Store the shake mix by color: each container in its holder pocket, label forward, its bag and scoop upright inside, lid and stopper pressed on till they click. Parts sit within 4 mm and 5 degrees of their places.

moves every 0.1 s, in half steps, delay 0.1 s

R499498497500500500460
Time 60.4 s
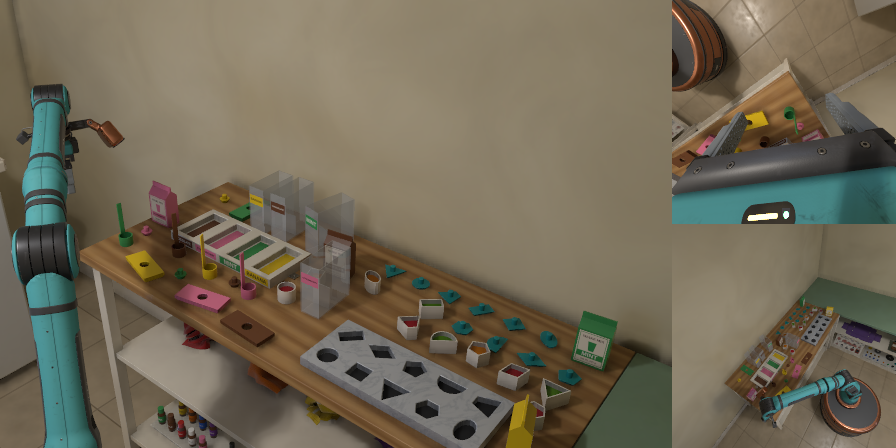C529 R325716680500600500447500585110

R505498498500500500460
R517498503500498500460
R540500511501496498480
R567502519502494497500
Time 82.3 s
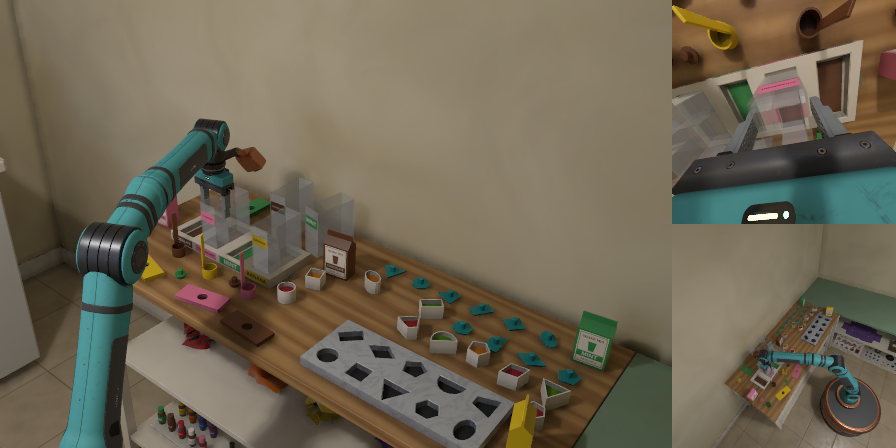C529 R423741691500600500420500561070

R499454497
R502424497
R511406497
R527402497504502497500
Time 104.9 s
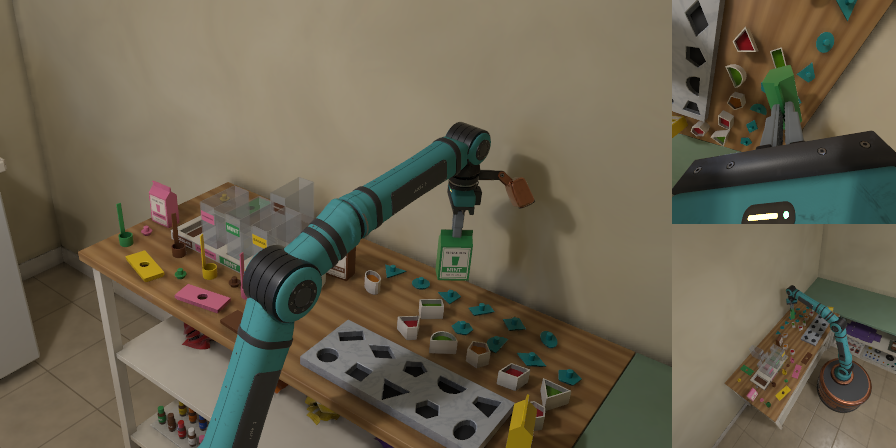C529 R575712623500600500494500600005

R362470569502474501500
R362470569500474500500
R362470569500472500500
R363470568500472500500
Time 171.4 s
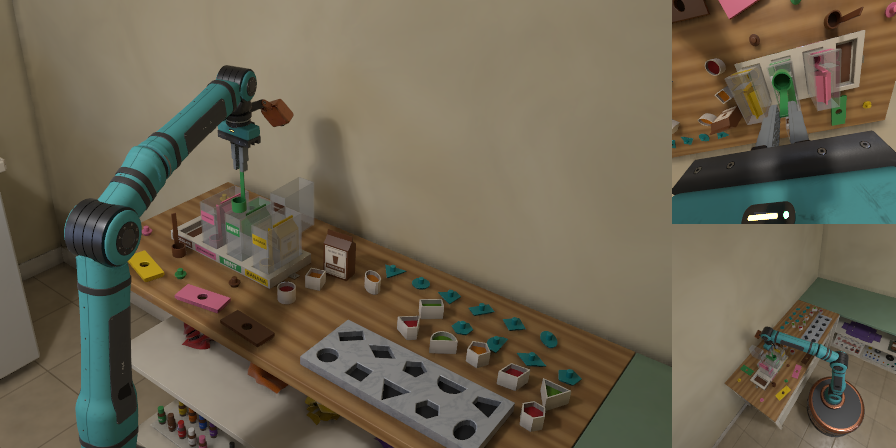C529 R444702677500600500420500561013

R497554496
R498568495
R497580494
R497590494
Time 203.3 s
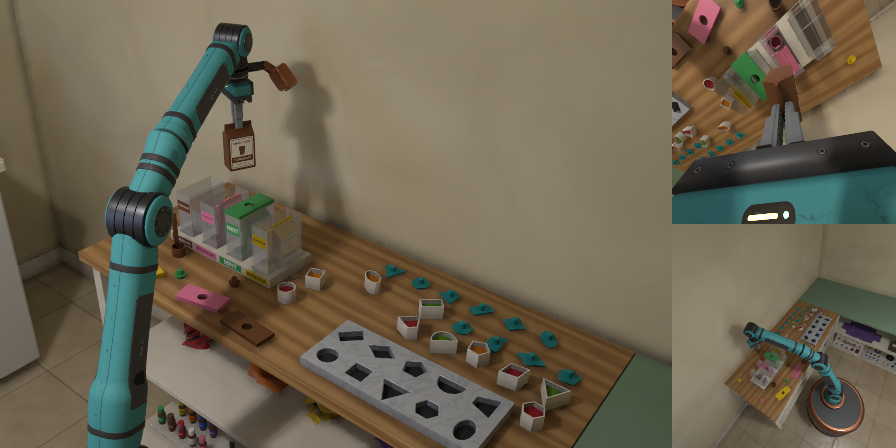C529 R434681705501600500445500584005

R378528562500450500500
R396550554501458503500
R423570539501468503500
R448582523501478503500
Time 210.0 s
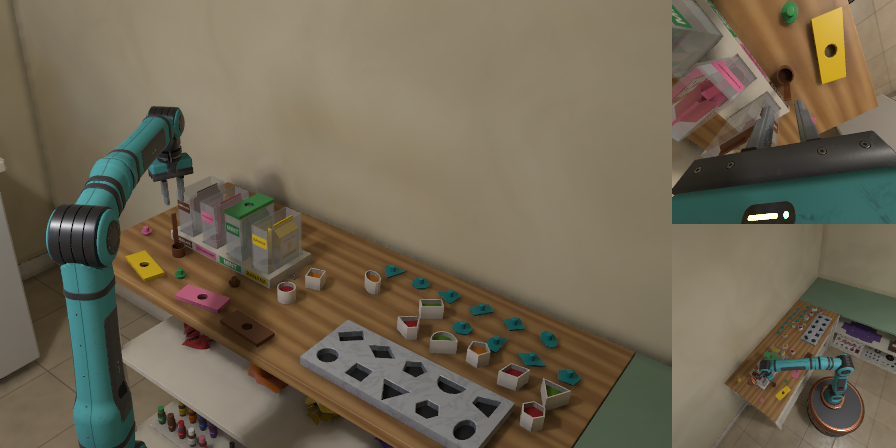C529 R395732685501600500415501448029

hold
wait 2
R498506499502502501500
R498520499502504501500
R497540501500506500500
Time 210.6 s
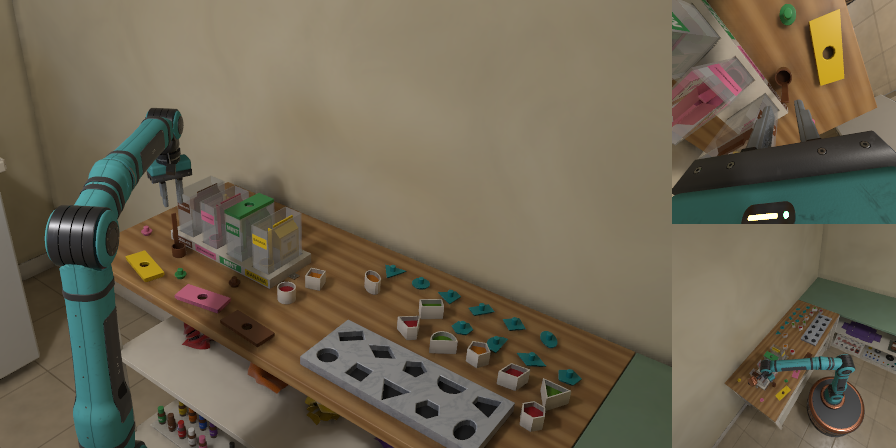C529 R395732685500600500414500448029

R498554499500506500500
R498554499
R499544497
R499526497
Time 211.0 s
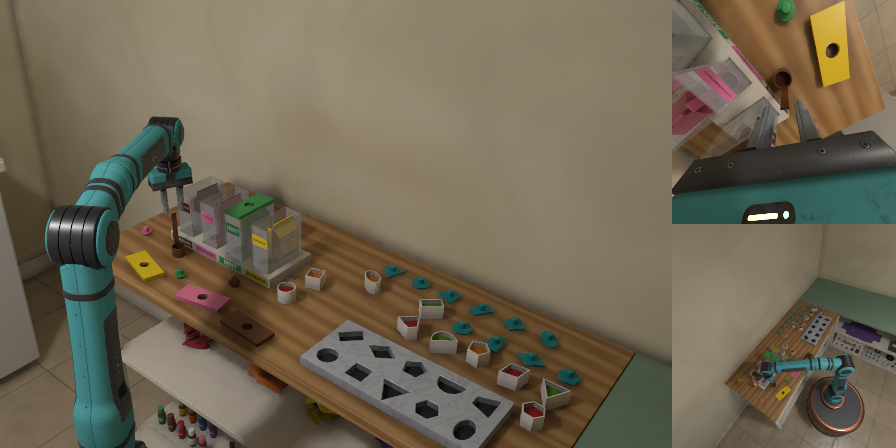C529 R394740685500600500413500451029

hold
hold
R499500497500500500495
R499498497
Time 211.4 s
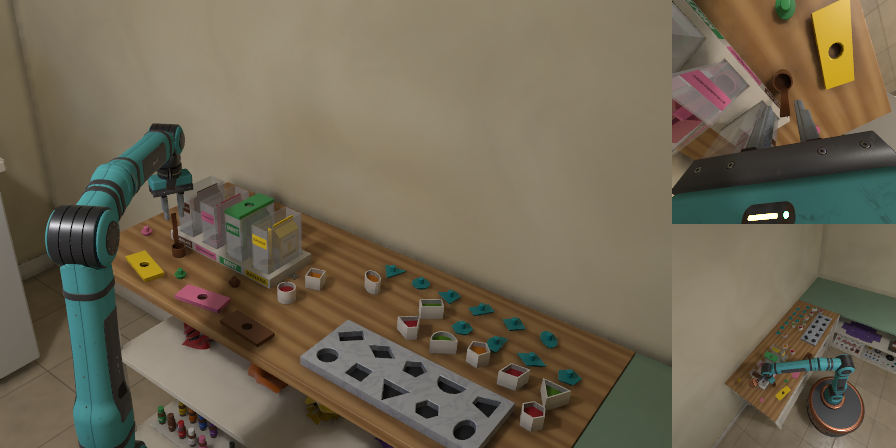C529 R394743685500600500413500451028

R499498497500500500495
hold
R499496497500500500495
hold
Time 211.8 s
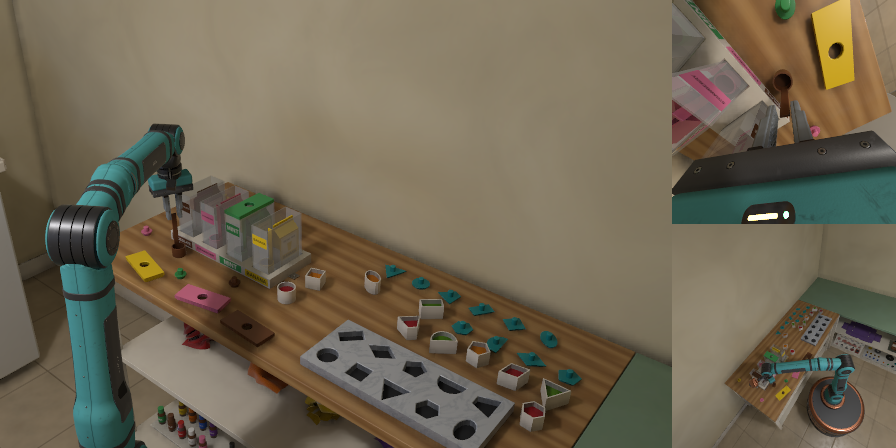C529 R394743685500600500413500451014

R499496497500500500495
hold
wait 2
R499484497500500500496
R499468497
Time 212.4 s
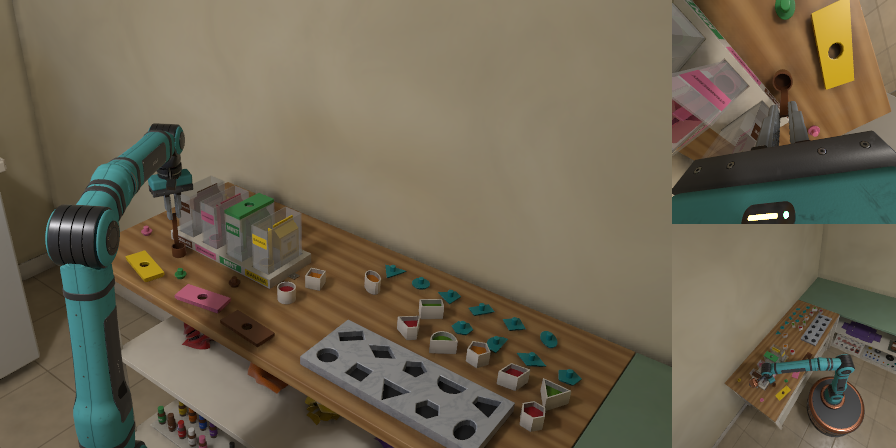C529 R394743685500600500413500451013

R499436497
R499406497500502500500
R500376500502504501500
R502356501500506500500
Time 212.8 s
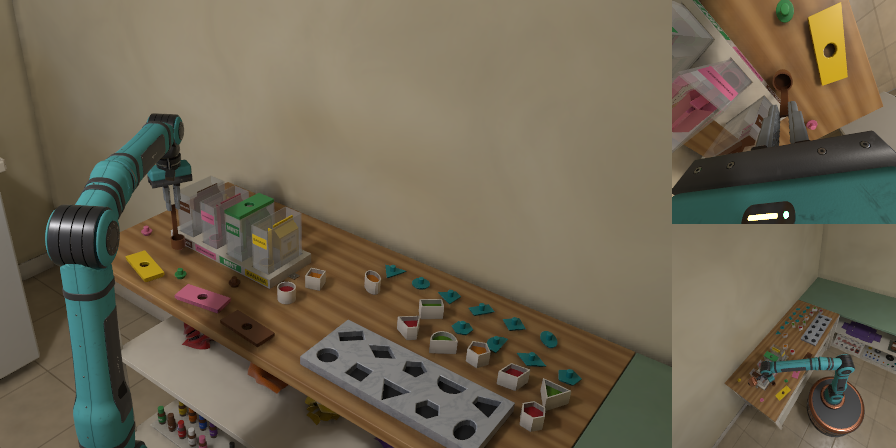C529 R394731685500600500413500452013

R503346506500512500500
R506342510500522500500
R509344521500536500500
R515348531500550500500
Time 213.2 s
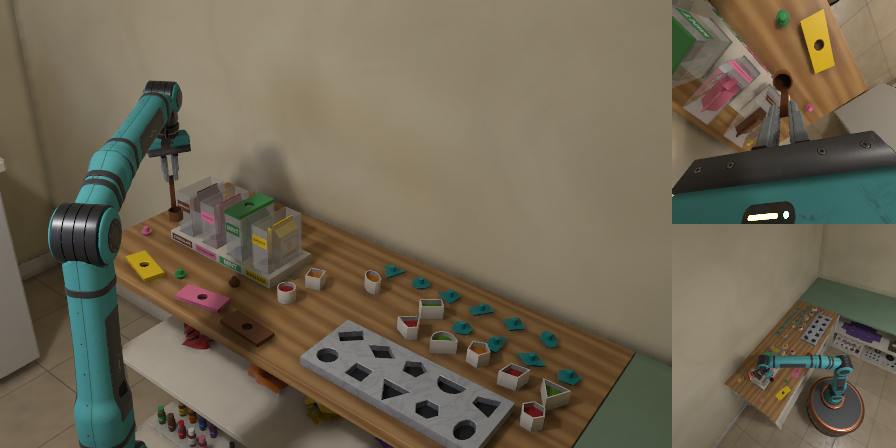C529 R395708687500600500408500460013

R521368544500568500500
R525392553500584500500
R527424561500596500500
R530450565498602499500
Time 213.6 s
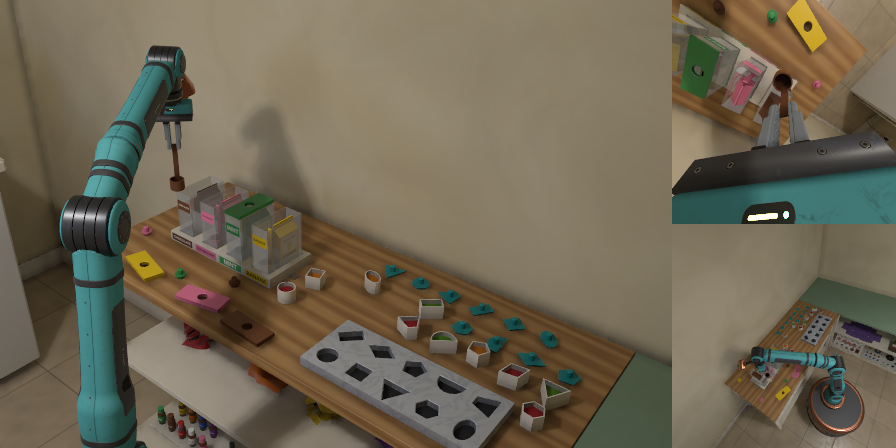C529 R399690694499600500400499498013

R530478565498602499500
R529504562498598499500
R523534552500580500500
R518558538500560500500
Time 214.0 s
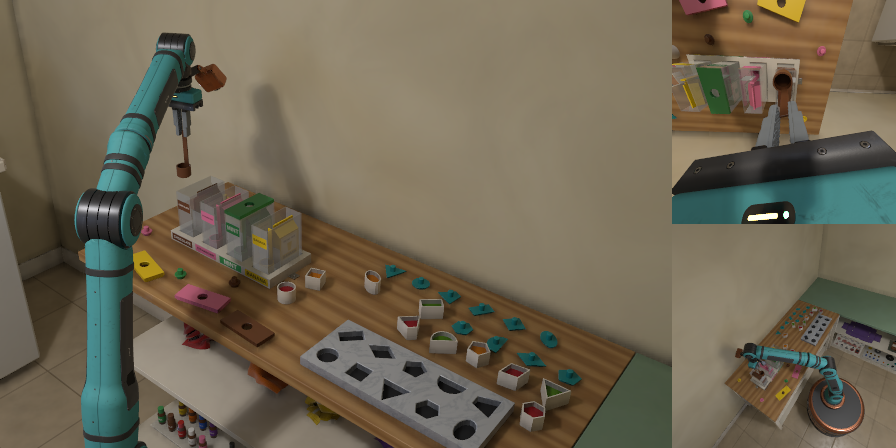C529 R403689704500600499412500548013

R509562521501536498500
R504556509
R502534501
hold
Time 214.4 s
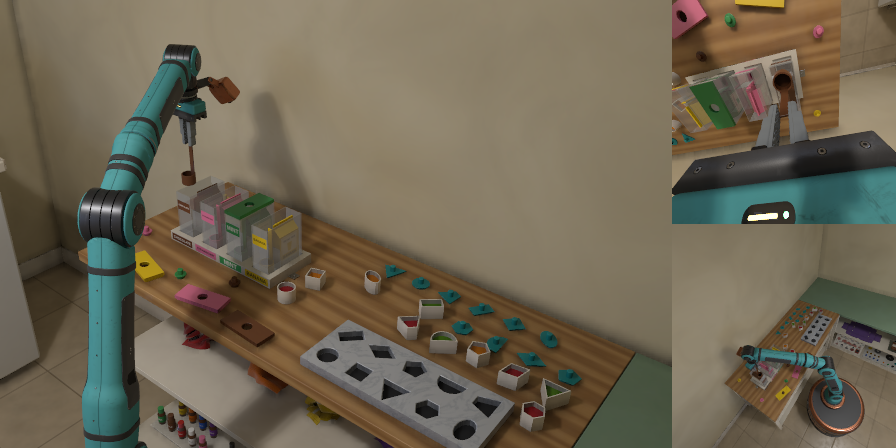C529 R404698707500600500421500561013

R499504497
hold
hold
R497502496
R497508496
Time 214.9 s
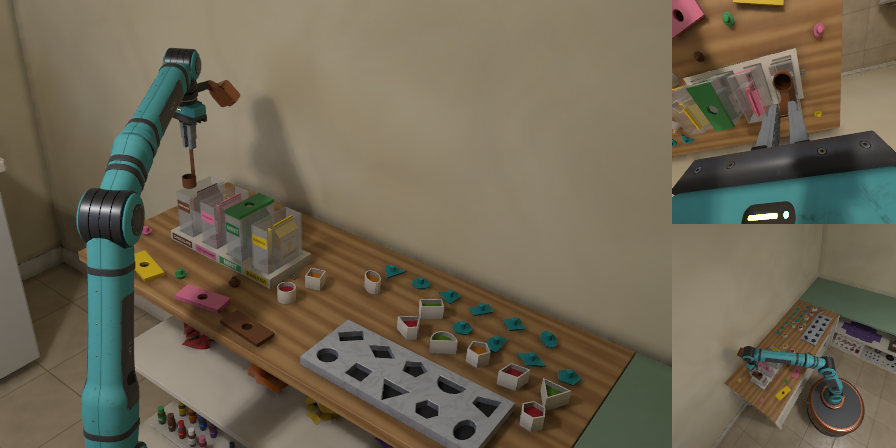C529 R404699708500600500421500561013

R497514496
R499520497
R499528497
R499540497
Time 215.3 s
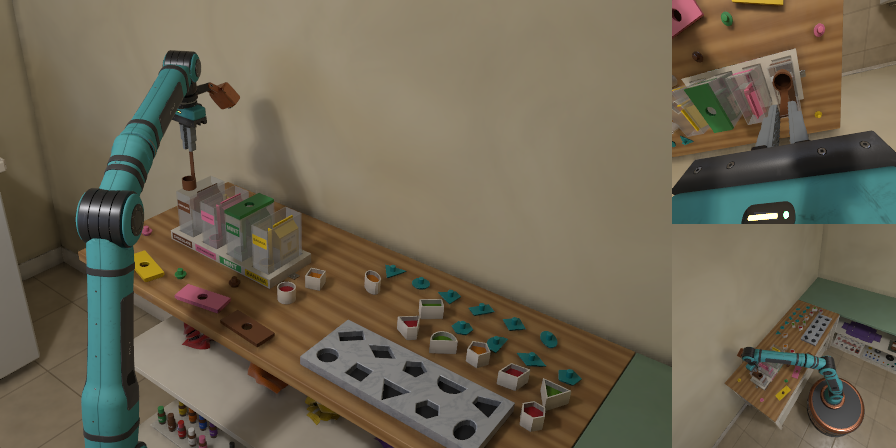C529 R404702708500600500421500561013

R497554496
R498568495
R497582494
R497590494
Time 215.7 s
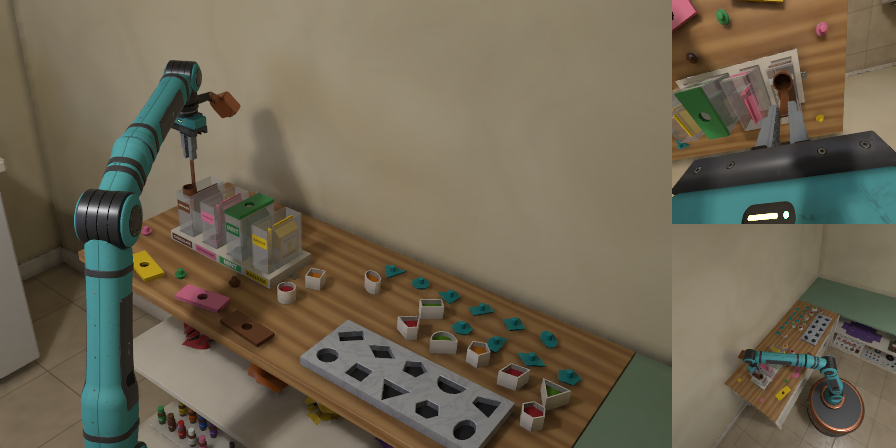C529 R404710707500600500421500561013

R497596494
R497596496
R497594496
R499590497
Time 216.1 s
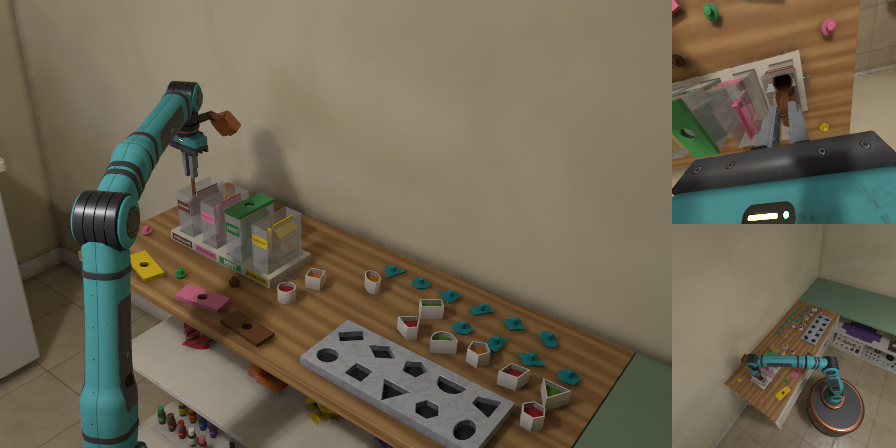C529 R404725707500600500421500561013

R499574497
R501554498
R501536498
R499524497
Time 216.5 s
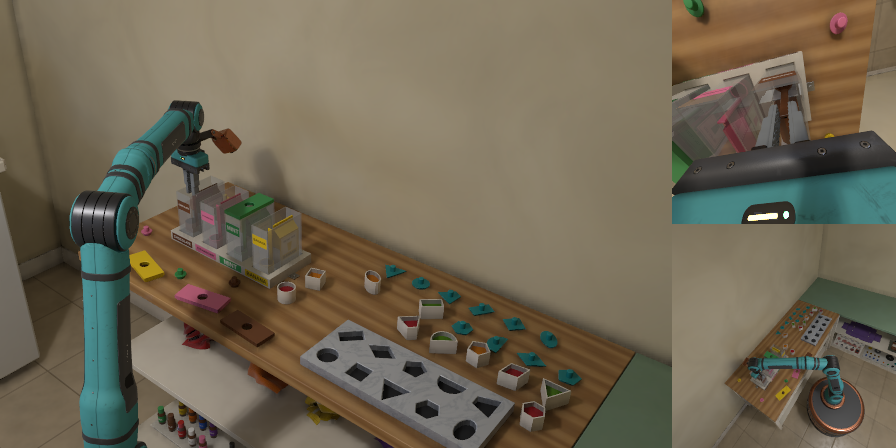C529 R404737707500600500421500561013

R499514497
R499506497
hold
hold
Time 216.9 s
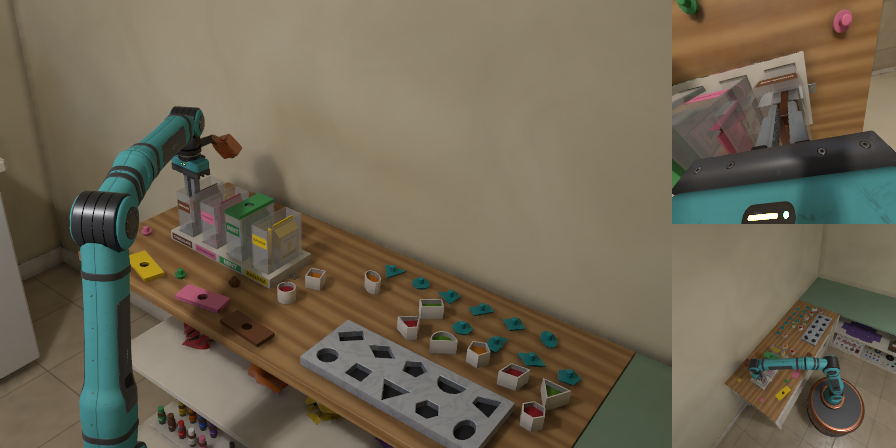C529 R404739707500600500421500561013

hold
R499498497500500500510
R499498497500500500508
hold
hold
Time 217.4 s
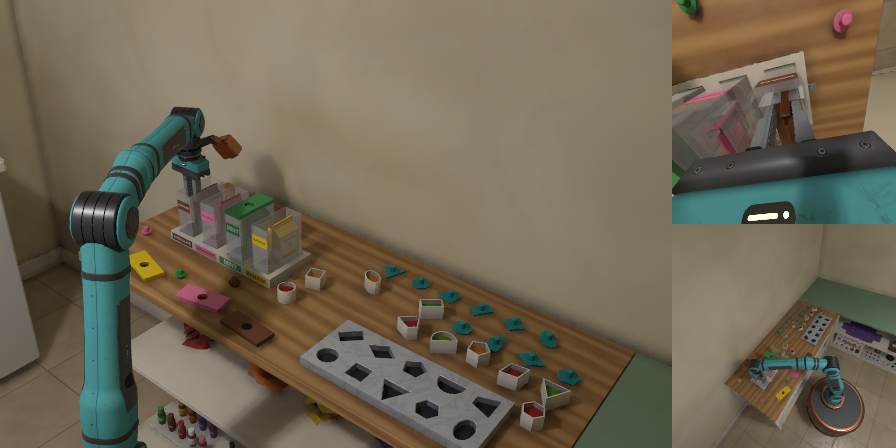C529 R404740707500600500421500561021

R499490497
R499480497
R499456497
R499426497
R501402489502504501500
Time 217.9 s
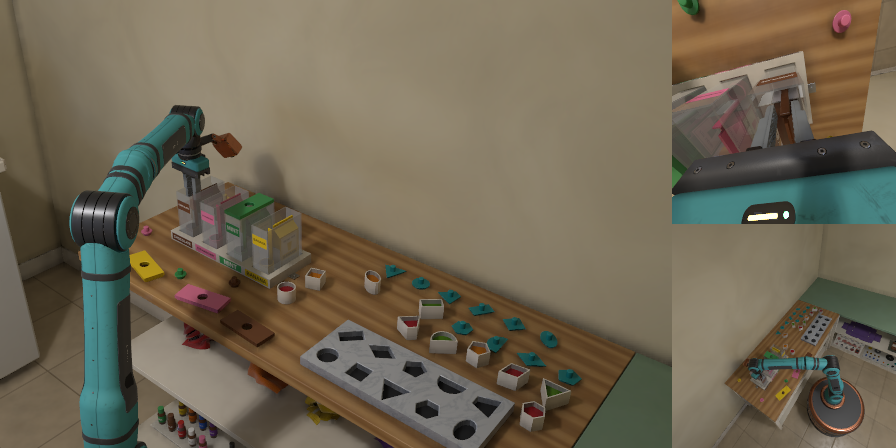C529 R404736707500600500421500561021

R504394477502510501500
R508404457500520500540
R514426434500530500540
R519458410500542500540
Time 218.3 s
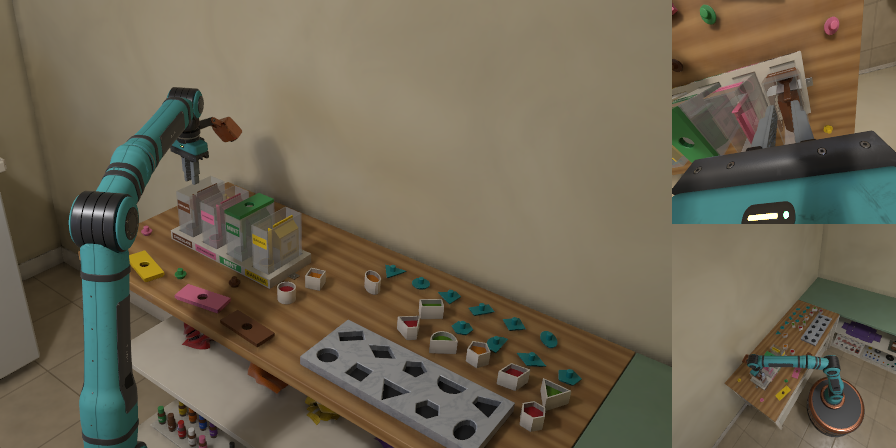C529 R405722704500600500424500565035

R524490387500552500500
R529520372500560500500
R530542365500564500500
R528556364500564500500
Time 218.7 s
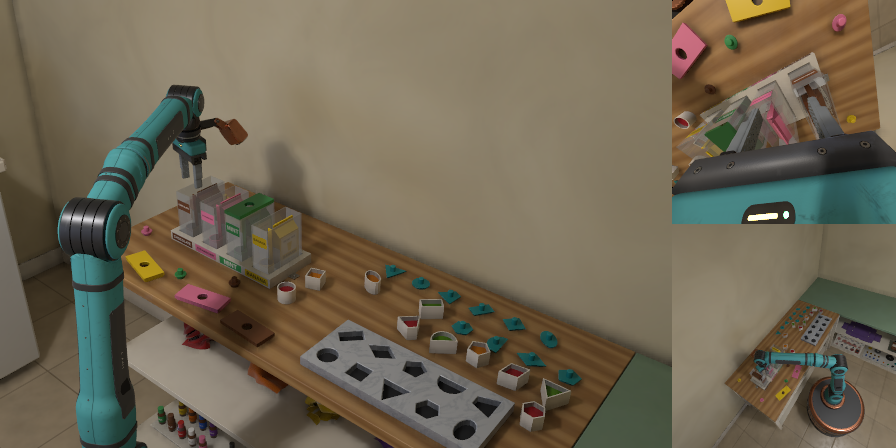C529 R408720688500600500444499583064

R530566365500564500500
R528570364498564499500
R530572365498564499500
R530572365498562499500
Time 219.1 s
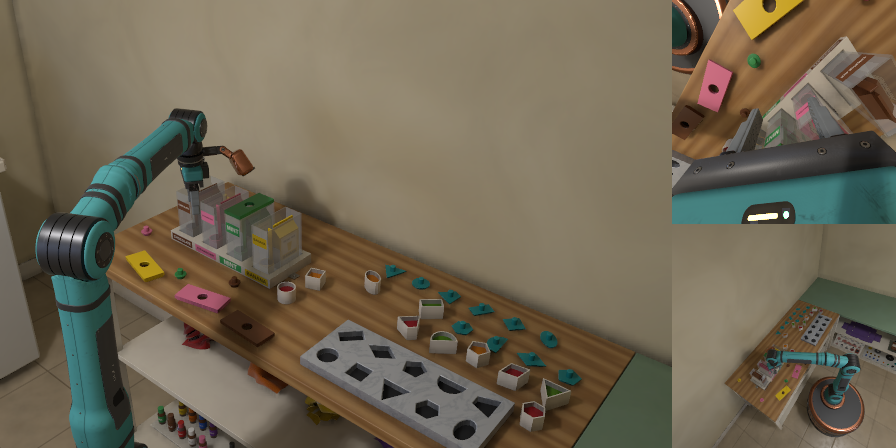C529 R413731668499600500476499597064

R529572367500562500500
R529572367500562500500
R529572367500564500500
R529568372498560499500
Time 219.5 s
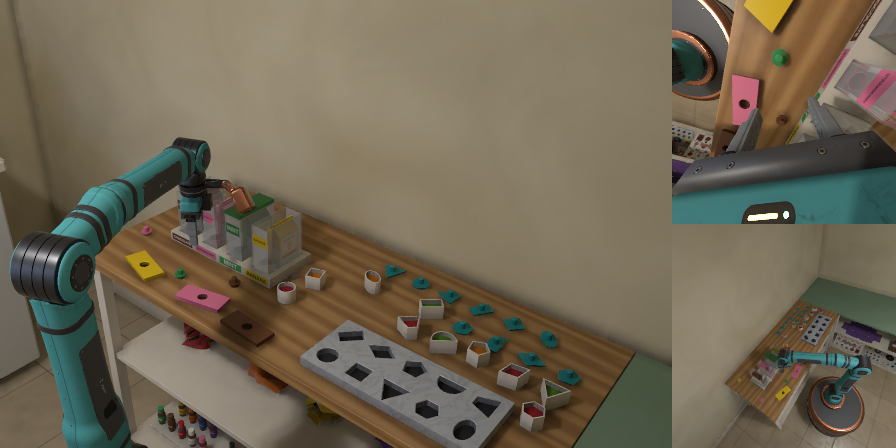C529 R418742648499600501509499600064

R526562381498556499500
R521552402498546499500
R513538427498534499500
R508524454498522499500
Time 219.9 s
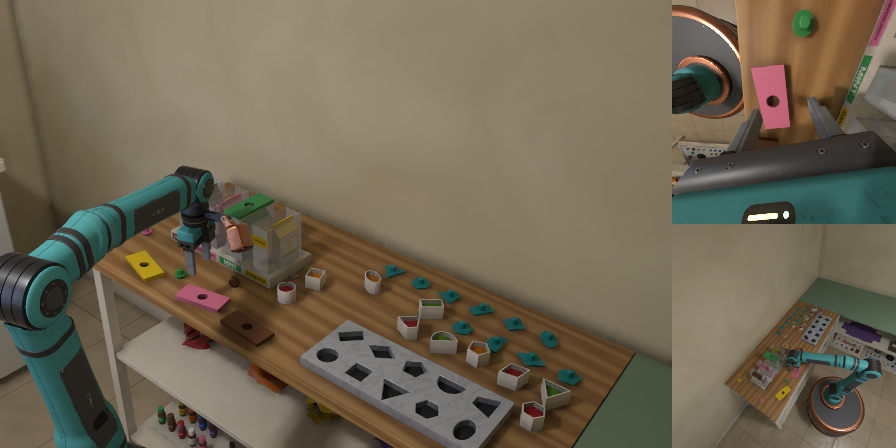C529 R422751631499600501537500593064

R505512475
hold
hold
hold
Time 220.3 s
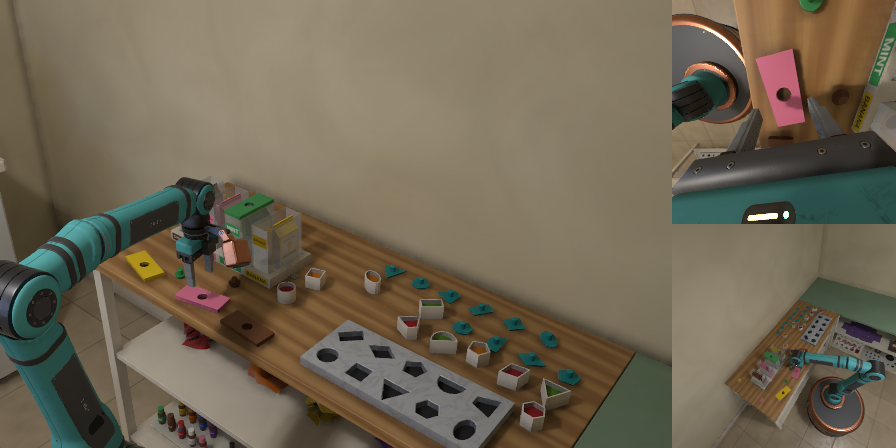C529 R423754627499600500543500590064

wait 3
R498500499
hold
hold
R498506499
R498518499
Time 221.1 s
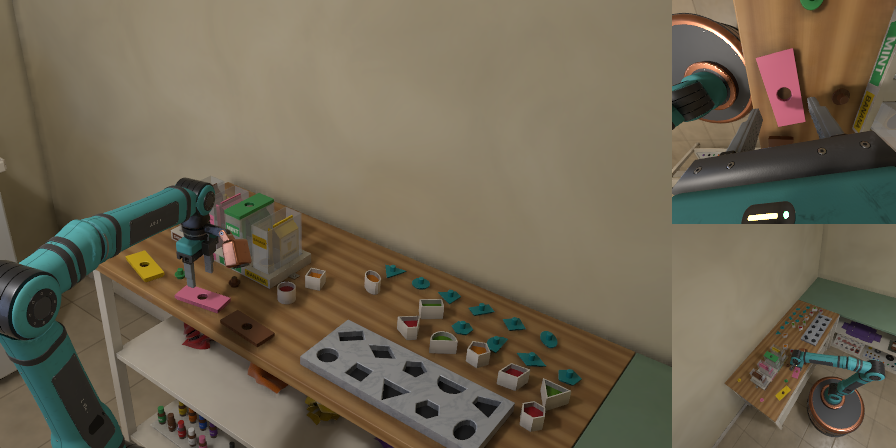C529 R423754627500600500543500590064

R498538499
R500558500
R500568500
R499570497
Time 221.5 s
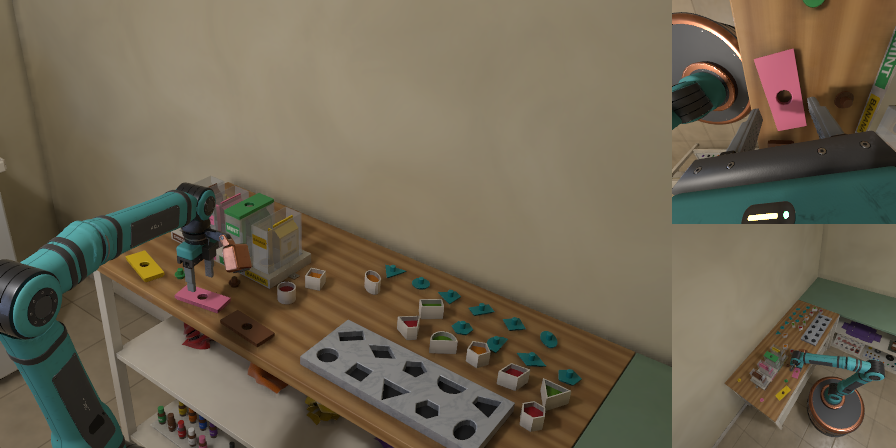C529 R423760627500600500543500590064

R498556499
R498542499
R498524499
hold
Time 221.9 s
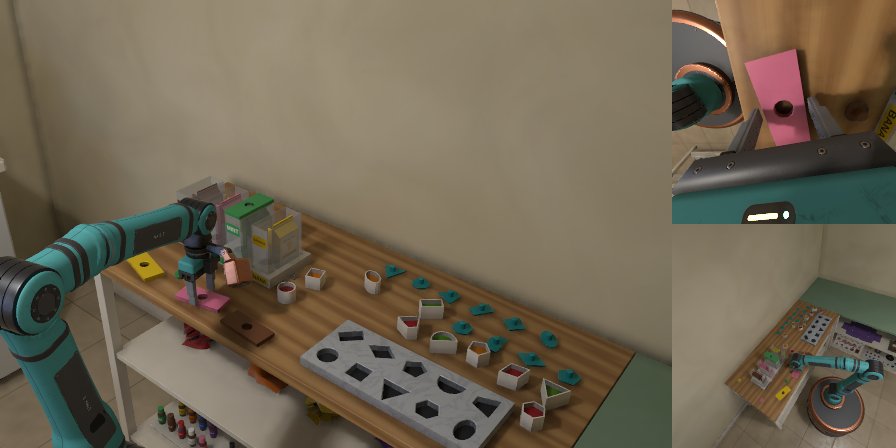C529 R423769627499600500543500590064

hold
hold
R499498497501500498460
R499498497501500498460
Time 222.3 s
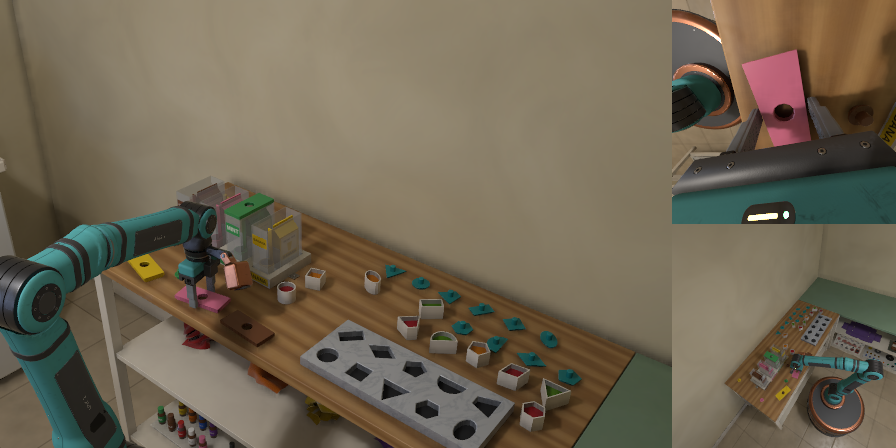C529 R423770627500600500543500590064

R498498499500500500460
R498498499500500500490
R500498500500500500490
R500498500500500500490
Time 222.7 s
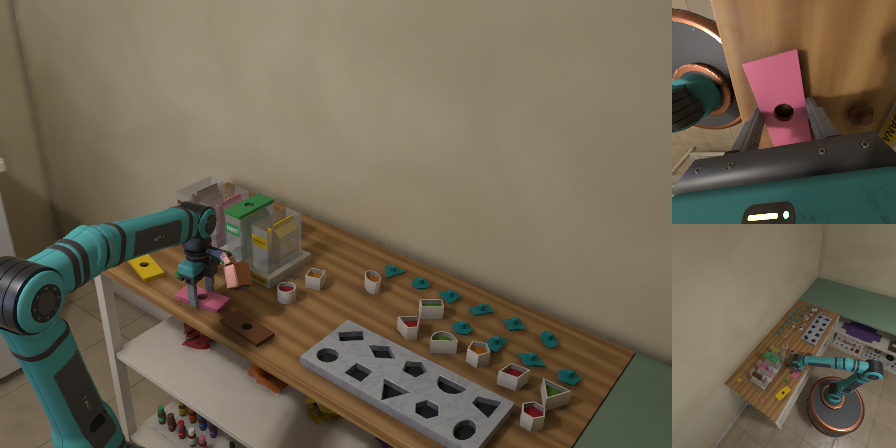C529 R423770627500600500543500590057

hold
hold
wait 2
R499486497
R499470497
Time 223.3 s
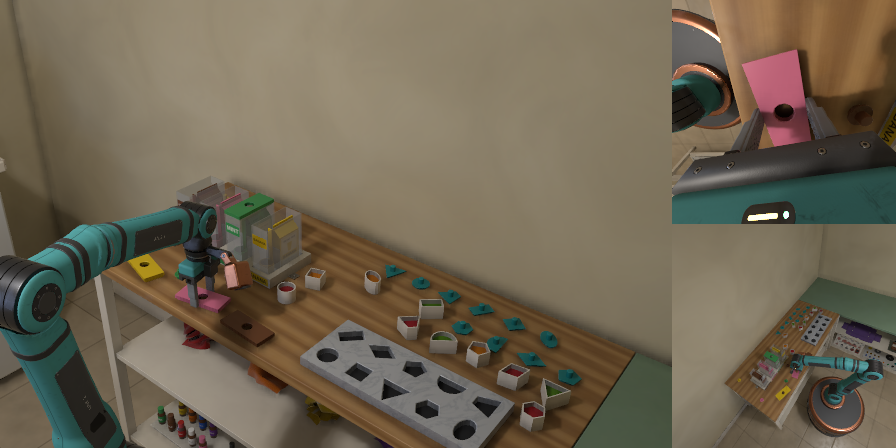C529 R423770627500600500543500590057

R498438499500498500500
R499408502
R500380509500492500500
R501360519500488500500
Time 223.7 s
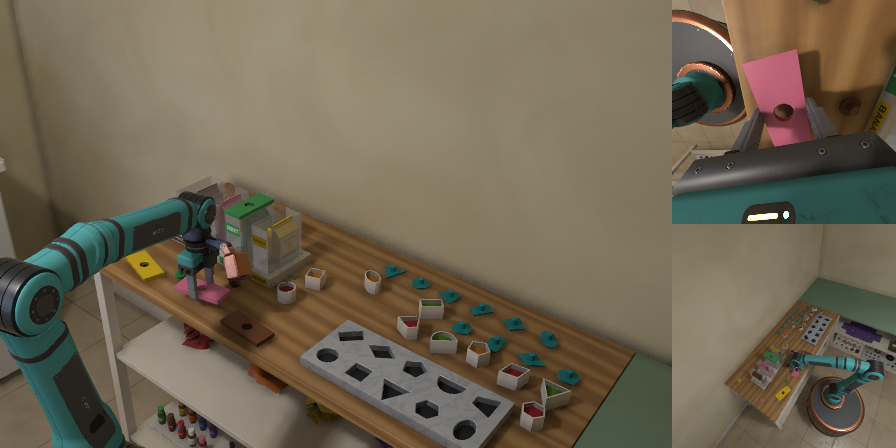C529 R423761627500600500543500590057

R501354535500480500500
R502354549500472500500
R504364571500462500500
R506374588502452501500
